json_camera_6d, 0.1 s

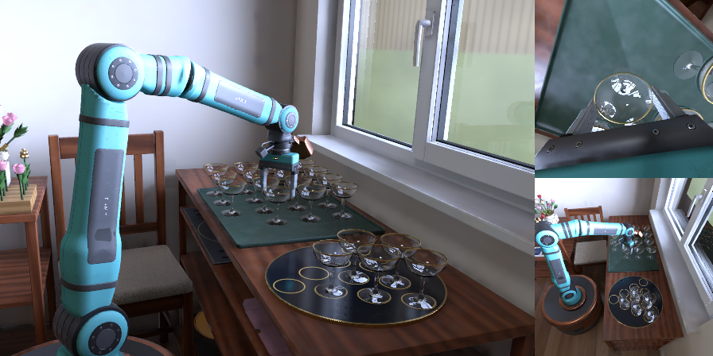R 32 40 1566, -3 97 25, -89 -14 43, 86. Base. Camera 1295, 3 -97 -25
{"arm": {"position": [0.032, 0.040, 1.566], "rotation": [-0.448, 0.211, -0.869, -0.893, -0.143, 0.426], "gripper": 0.086}, "base": [0.000, 0.000, 0.000]}

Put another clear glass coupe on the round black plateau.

{"arm": {"position": [0.032, 0.037, 1.566], "rotation": [-0.448, 0.212, -0.868, -0.893, -0.142, 0.426], "gripper": 0.082}, "base": [0.000, 0.000, 0.000]}
